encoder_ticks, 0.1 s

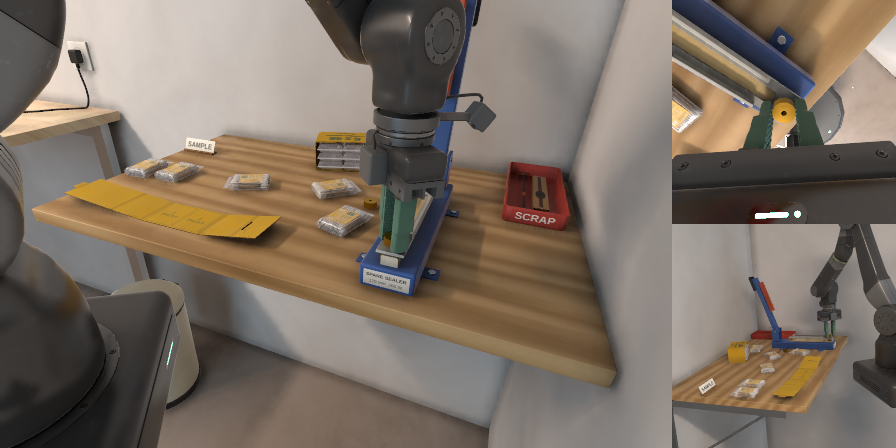R joints -25 32 105 1 43 18, 444 108 71, -1 0 -100, 11 -99 0, 23. Torso joints 470. Base. Camera 291 -281 309, 18 86 -47, 98 -20 1
1765,2411,3242,2054,2541,2256,23,470,0,0,2048

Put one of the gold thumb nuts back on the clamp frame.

1766,2411,3244,2056,2538,2594,0,470,0,0,2048
